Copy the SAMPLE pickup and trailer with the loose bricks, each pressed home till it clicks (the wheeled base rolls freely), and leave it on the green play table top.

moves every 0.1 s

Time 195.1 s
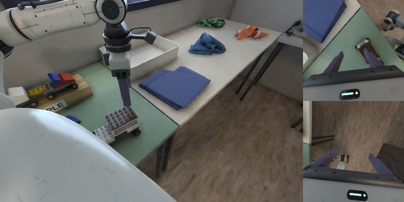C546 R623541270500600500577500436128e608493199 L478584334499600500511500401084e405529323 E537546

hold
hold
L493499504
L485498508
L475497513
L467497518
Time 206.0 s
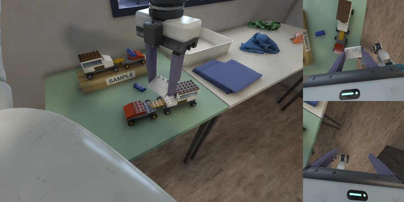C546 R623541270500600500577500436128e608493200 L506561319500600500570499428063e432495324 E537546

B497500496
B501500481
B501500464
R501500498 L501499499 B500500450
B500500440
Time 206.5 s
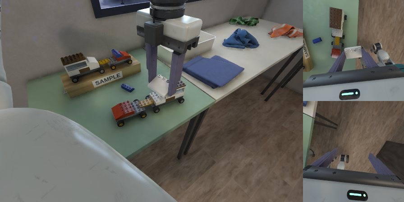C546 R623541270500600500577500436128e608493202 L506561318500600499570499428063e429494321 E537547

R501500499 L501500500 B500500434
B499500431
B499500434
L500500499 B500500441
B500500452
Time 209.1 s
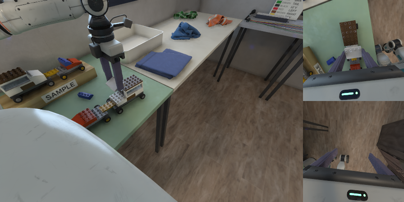C546 R623541270500600500577500436128e608493199 L463585349500600499569499428063e396525316 E537547

L497510502
L500505500
hold
hold
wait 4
L500511500500501500500
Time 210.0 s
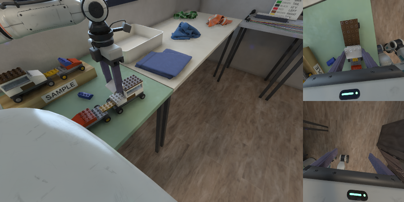C546 R623541270500600500577500436128e608493199 L462588350500600500570500428063e396527316 E537546

L501521501
L501524501e499509501
L501521501
L500517500
L500511500
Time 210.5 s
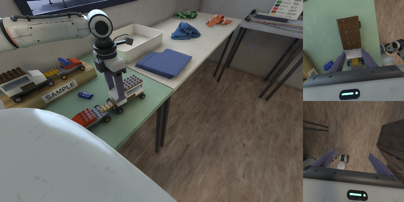C546 R623541270500600500577500436128e608493199 L463598350500600500569500427063e396529316 E537546

L500506500
L500503500
L500502500
L500503500
L500507500
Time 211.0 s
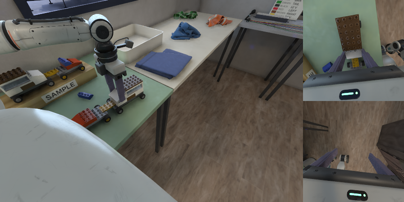C546 R623541270500600500577500436128e608493199 L463601350500600500569500428063e396530316 E537547

L500512500
L499518499498500501500
L498524498
L498523498
hold
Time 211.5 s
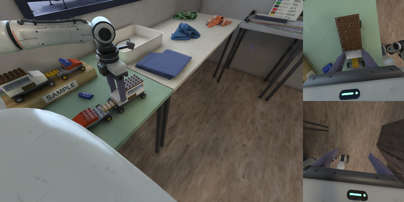C546 R623541270500600500577500436128e608494200 L463602352500600500569500428063e397530318 E537546

hold
L496522496
L496516496
L496510496499500500500
L497505497
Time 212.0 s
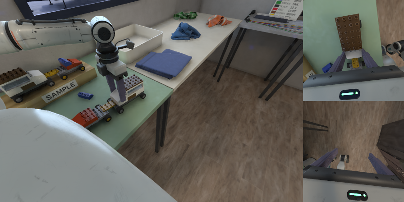C546 R623541270500600500577500436128e608493200 L463601352500600500569501428063e396530317 E537546

L498502498
L499501499
hold
hold
hold
L500501500499500500513
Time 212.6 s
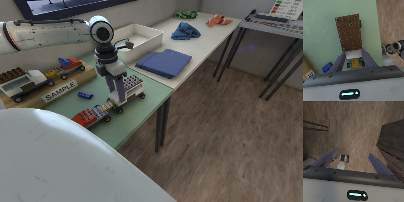C546 R623541270500600500577500436128e608493199 L463601351500600500569500428063e396530316 E537546

hold
hold
hold
hold
hold
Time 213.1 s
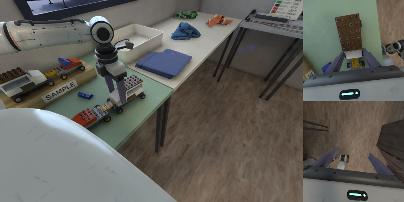C546 R623541270500600500577500436128e608493199 L463602350500600500569500428076e396530317 E537547

hold
hold
L500493500
L500484500
L500475500
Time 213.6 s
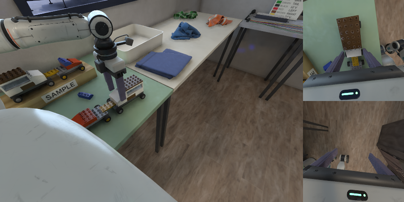C546 R623541270500600500577500436128e608493199 L463597350500600499569500428076e396530316 E537546

L499471500500500500508
L493473502500498500500
L484481505500495500500
L473492509500491500500
L463500512500488501500
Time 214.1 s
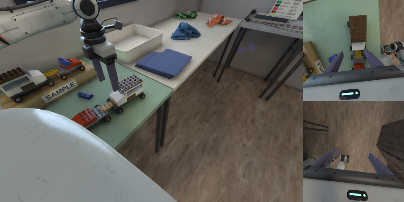C546 R623541270500600500577500436128e608493199 L454587353500600500576500435084e393531313 E537546

L453506516500485501500
L446511518500482500500
L445517518500482500500
L449521516500484501500
L459524514501487501500
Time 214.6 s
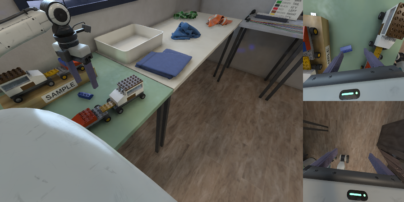C546 R623541270500600500577500436128e608493199 L426595362500600499592499461084e384540303 E537546

L469525511501490501500e494510489
L480523507500493501500e497508494
L490519504
L496514501501499501500
L499509500
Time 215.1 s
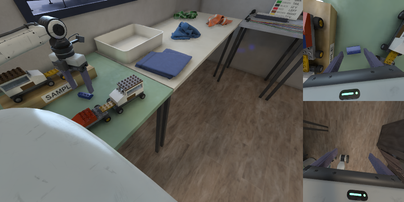C546 R623541270500600500577500436128e608493199 L419605365500600500595500469084e382543300 E537547

L500505500
hold
hold
hold
L501506500
L501513500
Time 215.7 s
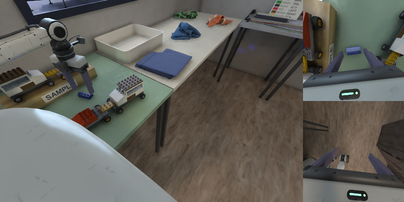C546 R623541270500600500577500436128e608493199 L419607365499600500595501469084e382543299 E537546

L500515500
L500513500
L500511500
L500508500
L500504500
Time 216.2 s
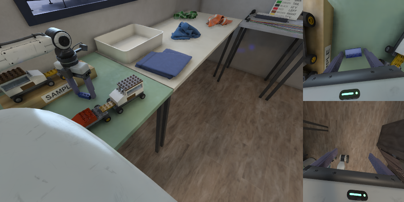C546 R623541270500600500577500436128e608493199 L419614365499600500595501469084e382543299 E537546

hold
L500501500
L500501500500500499468
hold
hold
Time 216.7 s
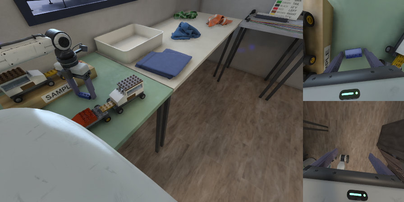C546 R623541270500600500577500436128e608493199 L419614365500600500595500469084e382543299 E537546

hold
hold
hold
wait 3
Le501494502
Le500491502
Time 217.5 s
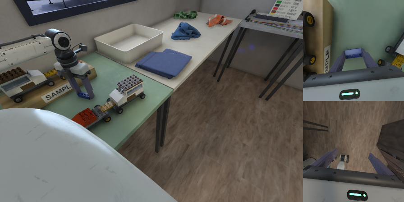C546 R623541270500600500577500436128e608493199 L419614365500600500595500469063e382543299 E537546

hold
Le500490503
Le501490502
Le501489502
Le500488503
Le500488503
Le500487503
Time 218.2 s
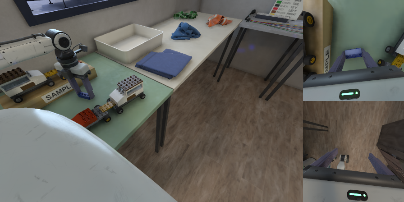C546 R623541270500600500577500436128e608493199 L419614365500600500595500469063e382541299 E537546

Le502477504
Le502483504
Le502489503
Le502491502
Le502490502
Le502490502
Le502490502
Le502490502
Le502490502
Le502490502
Le501488503
Le501488503
Le501488503
Le501488503
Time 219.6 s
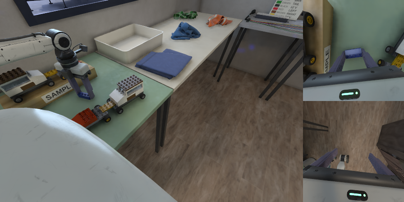C546 R623541270500600500577500436128e608493199 L419614365500600500595500469063e382538300 E537546

Re500501500 L500498500500498500500e510445509
L501496499500496500500e513433510
L505491496500492501500
L512486496500486501500
L519480492500478501500
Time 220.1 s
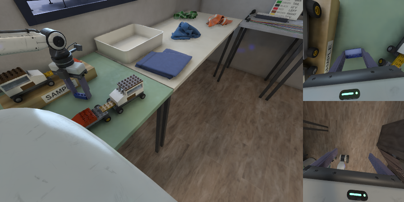C546 R623541270500600500577500436128e608493199 L416613363501600500598500479063e382528298 E537546

L523476487500468501500
L524473482499460500500
L519474479499457500500
L512477480500460499500
L509480481500462499500
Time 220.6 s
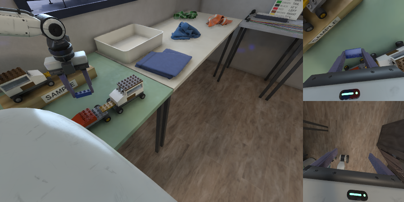C546 R623541270500600500577500436128e608493199 L424601355500600500591500541063e384509295 E537546

L509482481499462500500
L509484481499462500500
L509487481499462499500
L509491481500462499500
L509495482500462500500
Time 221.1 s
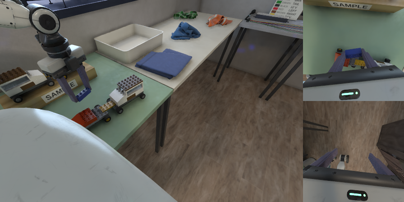C546 R623541270500600500577500436128e608493199 L430593343500600500536499593063e386500288 E537547

L510499482499463500500
L510502481499463500500
L510505481500462500500
L509507482500462499500
L509507482500463499500
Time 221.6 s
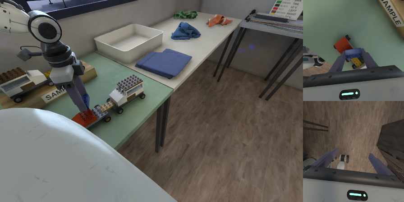C546 R623541270500600500577500436128e608493199 L435595333501600500467500594063e389492285 E537546

L508506484500467500500e515481498
L507505486500473500500e536462501
L506505490500480499500e549456504
L504504493500485499500e545467505
L502503497500491500500e527484503
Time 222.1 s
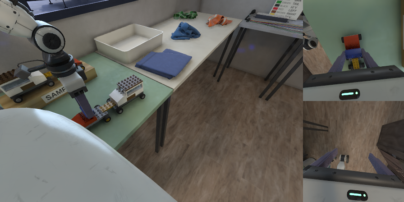C546 R623541270500600500577500436128e608493199 L438598327500600500431500573063e408475286 E537546

L500502499
L500501500
L500501500
hold
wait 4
L500503499500501500500
